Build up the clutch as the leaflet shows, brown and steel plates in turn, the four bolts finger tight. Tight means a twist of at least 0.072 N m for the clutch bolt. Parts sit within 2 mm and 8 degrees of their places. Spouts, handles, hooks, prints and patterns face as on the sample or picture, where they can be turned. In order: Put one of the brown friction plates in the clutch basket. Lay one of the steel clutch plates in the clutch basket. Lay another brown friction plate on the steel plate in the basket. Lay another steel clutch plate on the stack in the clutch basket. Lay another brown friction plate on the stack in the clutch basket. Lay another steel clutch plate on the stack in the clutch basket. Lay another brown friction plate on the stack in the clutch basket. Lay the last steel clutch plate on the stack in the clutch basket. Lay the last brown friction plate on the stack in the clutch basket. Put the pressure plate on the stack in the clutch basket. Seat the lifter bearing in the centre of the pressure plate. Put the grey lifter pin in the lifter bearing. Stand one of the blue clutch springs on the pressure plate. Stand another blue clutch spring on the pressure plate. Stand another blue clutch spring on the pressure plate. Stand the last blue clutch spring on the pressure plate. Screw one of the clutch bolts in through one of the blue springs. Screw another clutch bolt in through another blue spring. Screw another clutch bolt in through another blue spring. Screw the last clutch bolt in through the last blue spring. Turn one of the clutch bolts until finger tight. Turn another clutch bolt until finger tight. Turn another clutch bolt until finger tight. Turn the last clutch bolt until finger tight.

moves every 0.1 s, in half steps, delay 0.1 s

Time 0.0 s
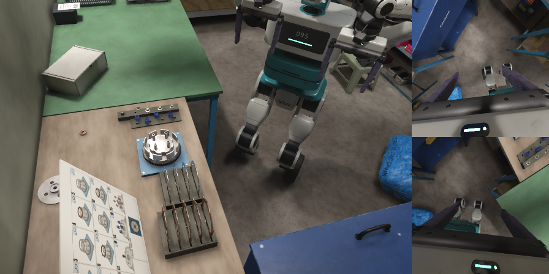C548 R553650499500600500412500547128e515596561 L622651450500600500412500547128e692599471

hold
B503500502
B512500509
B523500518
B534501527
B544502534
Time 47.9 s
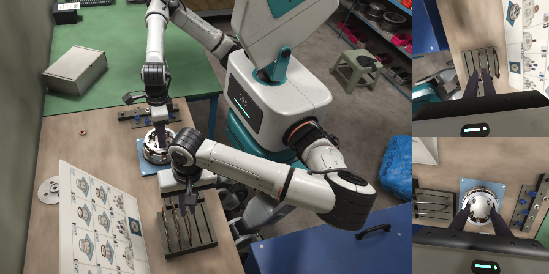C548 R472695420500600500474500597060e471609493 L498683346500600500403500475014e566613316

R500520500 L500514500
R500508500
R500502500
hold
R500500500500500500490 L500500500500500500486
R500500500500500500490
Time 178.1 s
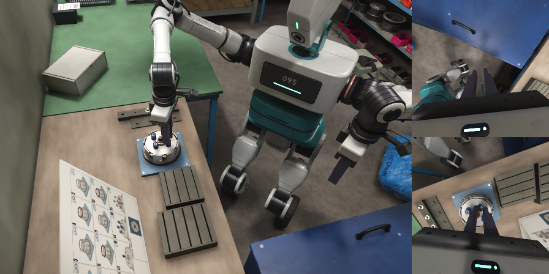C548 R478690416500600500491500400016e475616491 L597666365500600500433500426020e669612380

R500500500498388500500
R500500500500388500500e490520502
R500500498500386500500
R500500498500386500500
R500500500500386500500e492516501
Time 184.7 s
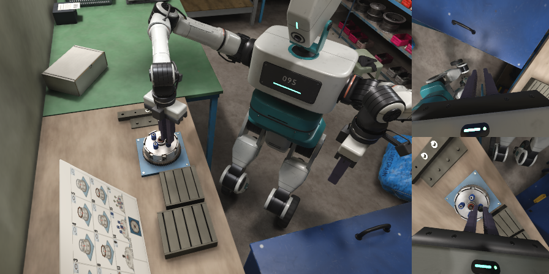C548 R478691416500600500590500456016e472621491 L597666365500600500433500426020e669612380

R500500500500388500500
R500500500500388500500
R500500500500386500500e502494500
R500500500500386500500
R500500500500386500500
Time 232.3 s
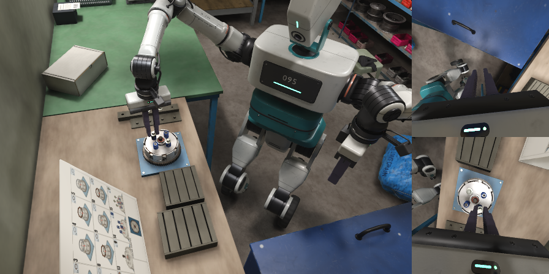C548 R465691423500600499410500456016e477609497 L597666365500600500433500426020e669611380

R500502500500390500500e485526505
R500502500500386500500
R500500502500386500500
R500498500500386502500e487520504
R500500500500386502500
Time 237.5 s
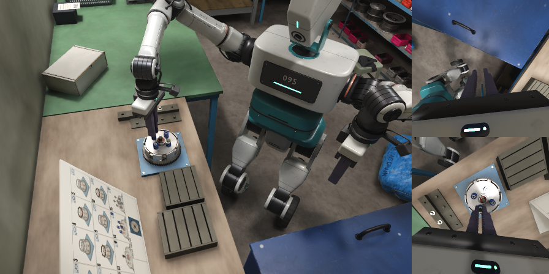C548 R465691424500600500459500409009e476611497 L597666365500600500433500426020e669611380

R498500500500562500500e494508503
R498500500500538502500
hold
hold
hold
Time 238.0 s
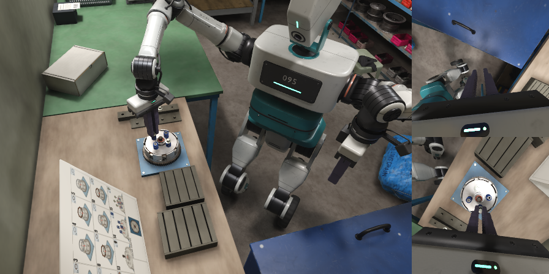C548 R465691424500600500429500430010e476611497 L597666365500600500433500426020e669611380

R498500498500500500510
R498500498500500500507
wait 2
R500498500
R502494502
R500488502500494500500
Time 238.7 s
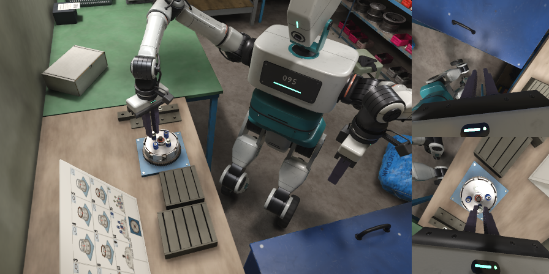C548 R465691423500600500429500430017e476611497 L597666365500600500433500426020e669611380

R500482510500464500500
R500480524500432500507e487516533
R499488555500408500500
R498498584500396500500
R499500600500390500500
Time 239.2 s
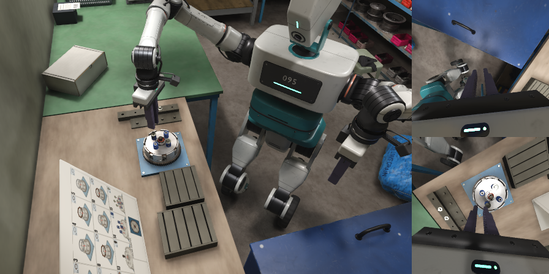C548 R465687432500600500478499403017e474614505 L597666365500600500433500426020e669611380

R500502604502390500500e487566602
R500504606502390500500e490582597
R498510606502390500500e497592590
R499530600502394500500e503608579
R499550589502398500500
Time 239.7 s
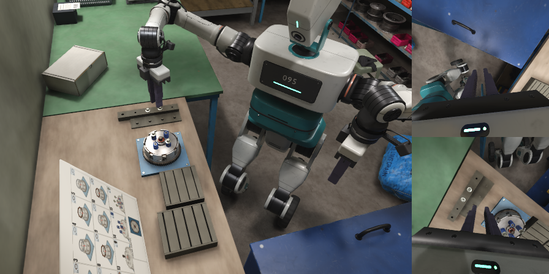C548 R464689461500600499574499432024e471634533 L597666365500600500433500426020e669611380

R498558569502394500500
R500554547504390501500
R500536524504390501500
R499516508502392500500
R500506502502400500500
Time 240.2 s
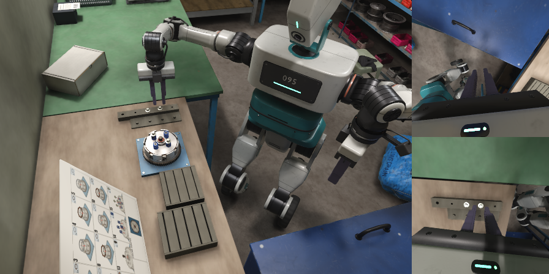C548 R464701475500600500596500528024e474660544 L597666365500600500433500426020e669611380

R500502500500416500500
R500500500500450500500
R500500500500482500500
hold
hold
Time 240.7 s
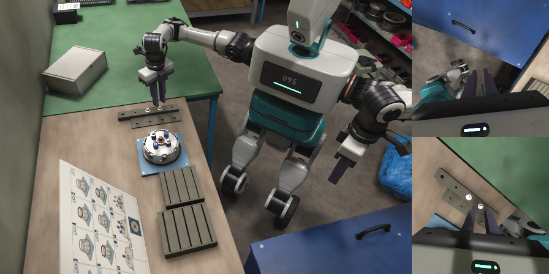C548 R464702475500600500569500572024e475660545 L597666365500600500433500426020e669611380

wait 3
R500506502
R500512502
R500522502
R500530502
R500526500
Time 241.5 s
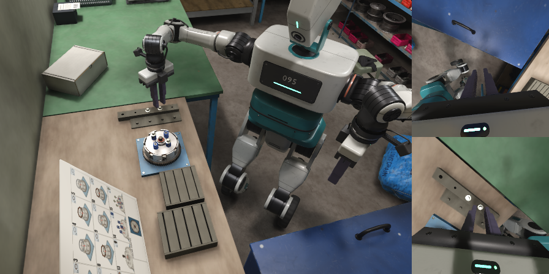C548 R464704475500600500570500572024e475662545 L597666365500600500433500426020e669611380

R498516500
hold
R500502500
hold
hold
R500500500500500500476
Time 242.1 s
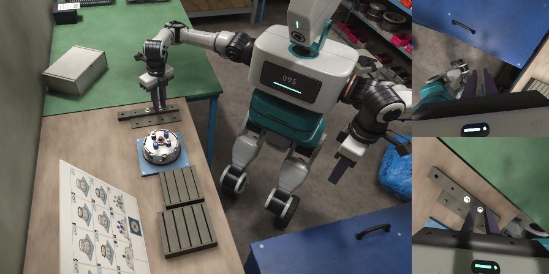C548 R464709475500600500570500572024e476664546 L597666365500600500433500426020e669611380

hold
hold
hold
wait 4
R500488500
R500474500
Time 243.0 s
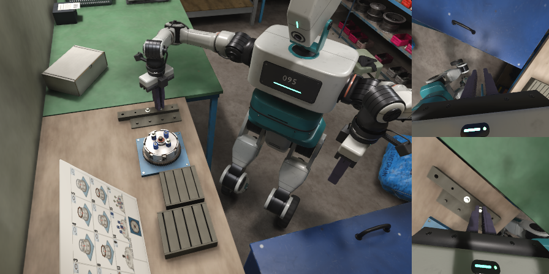C548 R464709475500600500570500572009e476664546 L597666365500600500433500426020e669611380

R500446500
R500418500502496500500
R501410494502476500500
R501418484500450500500
R501444459500422500500e491416471
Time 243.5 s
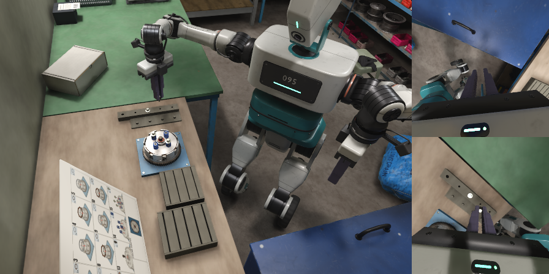C548 R464692475500600501564500577009e473654543 L597666365500600500433500426020e669611380

R504472430500402500500e490408455
R506490408500392500500e491408437
R505498398498390500500
R504500394498390498500
R504500394498390498500
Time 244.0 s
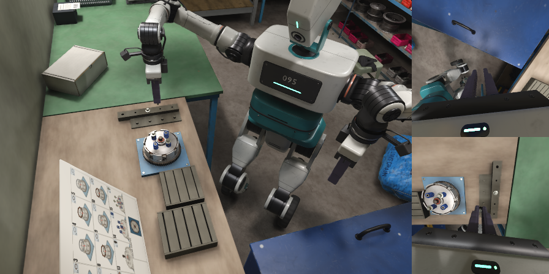C548 R465684455500600502478498597009e471629528 L597666365500600500433500426020e669611380

R506502393496402501500
R506502393496420501500e502478404
R504500396498452500500e505486402
R503502402498482500500
R503506422
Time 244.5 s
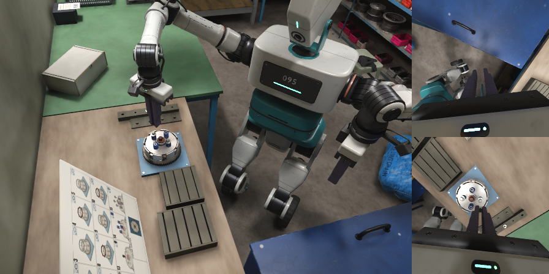C548 R467684425500600501414500551009e472618500 L597666365500600500433500426020e669611380

R501508447
R498508474
R497510494
hold
hold
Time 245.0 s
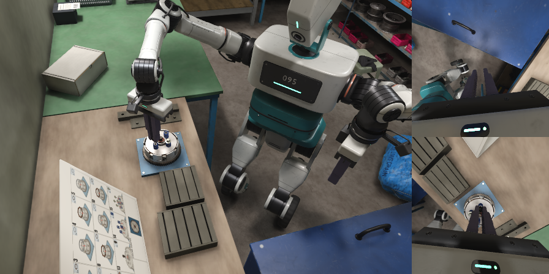C548 R468686413500600500413500550009e474617488 L597666365500600500433500426020e669611380

hold
R500500500
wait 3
R500502500
R500504500
R500506500
R500510500
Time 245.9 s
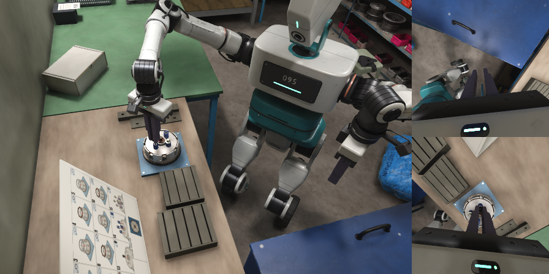C548 R468687413500600500414500550009e474618488 L597666365500600500433500426020e669611380

R500510500
R500508500
hold
hold
hold
R500504500
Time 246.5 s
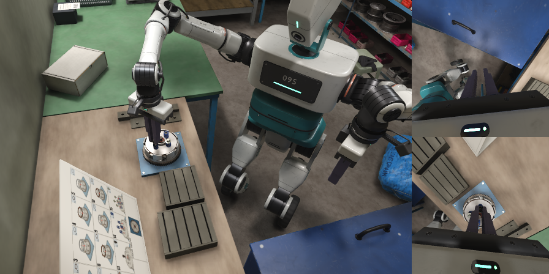C548 R468688413500600500414500550009e474618488 L597666365500600500433500426020e669611380

R500508500
R500510500
R500508500500508500500
R500504500500546500500
R500502500500588500500
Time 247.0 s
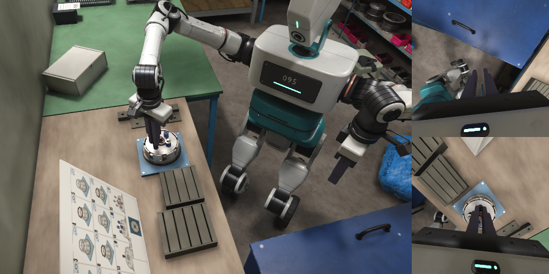C548 R468690413500600500418500557009e473619488 L597666365500600500433500426020e669611380

R500502500500604500500e508488499
R500502500500606500500
R500502500500608500500
R500502498500608500500
R500502498500608500500e506490497
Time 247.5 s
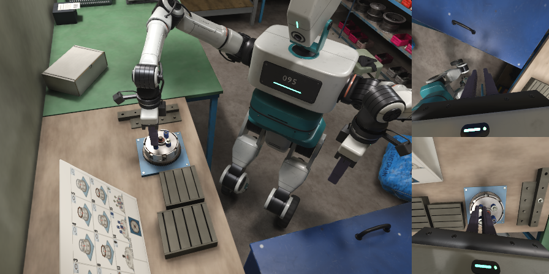C548 R468690413500600500503500600009e476614487 L597666365500600500433500426020e669611380

R500500498498608500500e498502502
R500500498498608500500
R500500498500608500500e500502500
R500500498500608500500
R499500496498608500500e496504501
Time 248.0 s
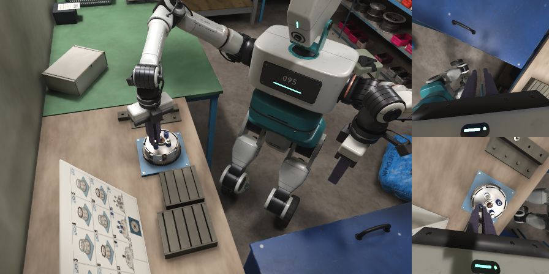C548 R468690413500600501588500548009e477613487 L597666365500600500433500426020e669611380

R499500496498608502500
R499500496498608500500e498502500
R499500496498608500500e496504501
R497500496498608500500e496504501
R497500496498608500500e498502500
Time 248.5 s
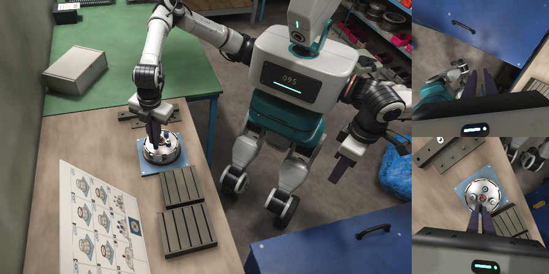C548 R468690413500600500586500449009e477613487 L597666365500600500433500426020e669611380

R497500496498608502500e502498500
R497500496500608502500e500500500
R497500496500608500500e500500500
R498500498498608500500e498502502
R498500498498608502500e500500502
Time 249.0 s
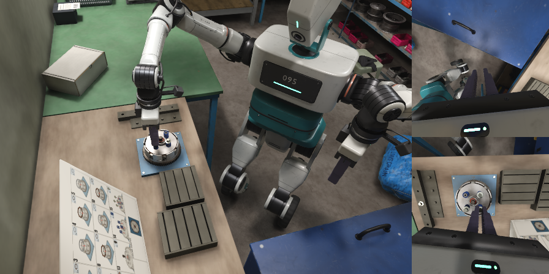C548 R468690413500600500500500400009e477613487 L597666365500600500433500426020e669611380

R498500498500606502500e498504500
R498500498500606500500
R498500498498608500500
R498500498500602500510e511484496
R498500500500562500507
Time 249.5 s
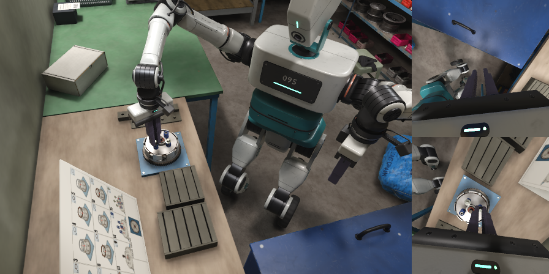C548 R468690413500600500414500448009e478611487 L597666365500600500433500426020e669611380

R498500500500520500500
hold
R500500500500492500500
R500500500500452502500
R500500500500408502500
